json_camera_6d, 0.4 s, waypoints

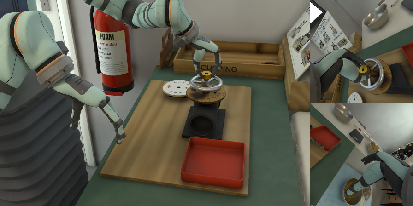R -107 50 640, 4 86 51, 92 16 -35, 81, tips 13 -10 103, 18 89 104, 3 90 105. L 140 -80 949, 4 87 50, -97 16 -20, 21, tips 13 -22 104, 18 -55 106, 3 -56 106. Base. Camera 599, -5 -86 -51
{"right": {"position": [-0.107, 0.050, 0.640], "rotation": [0.378, -0.486, 0.788, 0.925, 0.158, -0.346], "gripper": 0.081, "thumb": [0.013, -0.010, 0.103], "index": [0.018, 0.089, 0.104], "middle": [0.003, 0.090, 0.105]}, "left": {"position": [0.140, -0.080, 0.949], "rotation": [0.251, 0.473, -0.845, -0.967, 0.157, -0.200], "gripper": 0.021, "thumb": [0.013, -0.022, 0.104], "index": [0.018, -0.055, 0.106], "middle": [0.003, -0.056, 0.106]}, "base": [0.000, 0.000, 0.000]}

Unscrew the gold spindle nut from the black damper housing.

{"right": {"position": [-0.108, 0.049, 0.640], "rotation": [0.378, -0.486, 0.788, 0.925, 0.158, -0.346], "gripper": 0.081, "thumb": [0.013, -0.010, 0.103], "index": [0.018, 0.089, 0.104], "middle": [0.003, 0.090, 0.105]}, "left": {"position": [0.139, -0.080, 0.950], "rotation": [0.506, 0.419, -0.754, -0.861, 0.292, -0.415], "gripper": 0.006, "thumb": [0.014, -0.031, 0.102], "index": [0.017, -0.047, 0.103], "middle": [0.003, -0.050, 0.104]}, "base": [0.000, 0.000, 0.000]}
